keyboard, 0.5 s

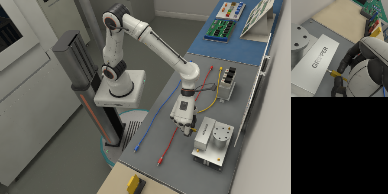R 85 898 539, 13 99 -7, -49 0 -87, 0, tips 25 51 155, 27 80 157, 9 64 89, -14 61 80, -32 59 73. Base. Camera 977, -12 74 66, 99 16 0

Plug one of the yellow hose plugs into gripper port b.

> d5 s3
